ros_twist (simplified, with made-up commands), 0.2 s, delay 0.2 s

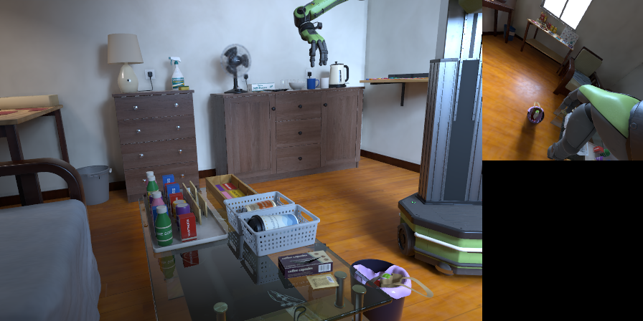R 211 -704 960, 1 3 -100, 93 37 2, 73, tips 15 3 125, 24 90 126, 6 91 125, -10 41 66. Base. Camera 1609 -824 903, -96 -14 -24, -14 99 -4

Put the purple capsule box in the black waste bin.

twist: {linear: {x: 0.000, y: 0.000, z: 0.000}, angular: {x: 0.00, y: 0.00, z: 0.00}}
gripper: {position: 0.073}
thumb: {thumb_x: 0.000, thumb_y: 0.000, thumb_z: 0.000}
index: {index_x: 0.000, index_y: 0.000, index_z: 0.000}
middle: {middle_x: 0.000, middle_y: 0.000, middle_z: 0.000}
ring: {ring_x: 0.000, ring_y: 0.000, ring_z: 0.000}
cmd_vel: {linear: {x: 0.160, y: -0.003}, angular: {z: -0.24}}
